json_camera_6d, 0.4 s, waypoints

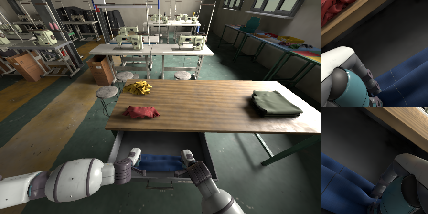R 156 379 726, -1 71 70, 3 -70 71, 1, tips 20 47 153, 28 68 154, 6 69 154. L -155 369 735, 0 70 71, -2 71 -70, 1, tips 22 -43 153, 29 -64 155, 6 -65 154. Base. Head 0 45. Camera 1471, 0 -71 -71
{"right": {"position": [0.156, 0.379, 0.726], "rotation": [-0.999, -0.026, 0.019, 0.031, -0.700, 0.713], "gripper": 0.001, "thumb": [0.020, 0.047, 0.153], "index": [0.028, 0.068, 0.154], "middle": [0.006, 0.069, 0.154]}, "left": {"position": [-0.155, 0.369, 0.735], "rotation": [1.000, 0.018, -0.012, -0.022, 0.713, -0.701], "gripper": 0.001, "thumb": [0.022, -0.043, 0.153], "index": [0.029, -0.064, 0.155], "middle": [0.006, -0.065, 0.154]}, "base": [0.000, 0.000, 0.000], "head": [0.000, 0.786]}

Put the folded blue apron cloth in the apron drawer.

{"right": {"position": [0.156, 0.378, 0.728], "rotation": [-0.999, -0.026, 0.019, 0.031, -0.700, 0.714], "gripper": 0.064, "thumb": [0.021, 0.015, 0.153], "index": [0.030, 0.100, 0.154], "middle": [0.006, 0.099, 0.154]}, "left": {"position": [-0.155, 0.368, 0.737], "rotation": [1.000, 0.018, -0.011, -0.021, 0.712, -0.702], "gripper": 0.063, "thumb": [0.022, -0.016, 0.153], "index": [0.030, -0.100, 0.154], "middle": [0.006, -0.099, 0.154]}, "base": [0.000, 0.000, 0.000], "head": [0.000, 0.786]}
